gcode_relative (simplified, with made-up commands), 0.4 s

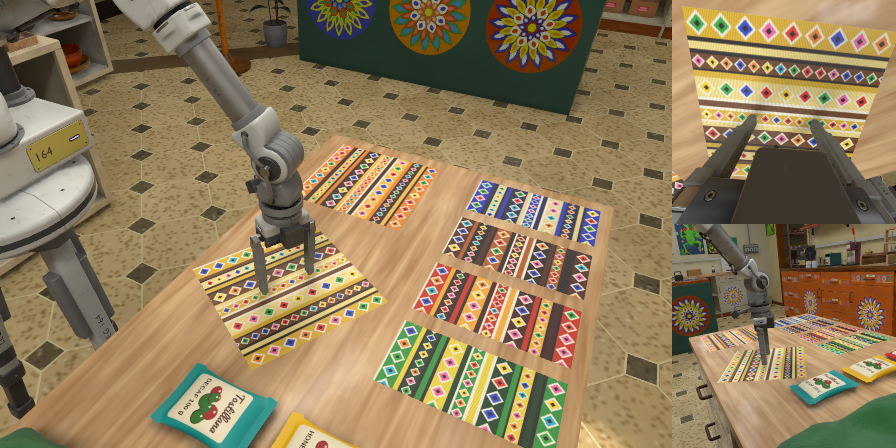R 560 119 743, 0 -1 -100, -51 -86 1, 80. Camera 915 -407 1368, -34 70 -63, 90 44 0

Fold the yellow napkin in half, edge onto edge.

G91 G1 X-11.5 Y5.8 Z-12.1 A0.0 B0.1 C6.8 S80.0
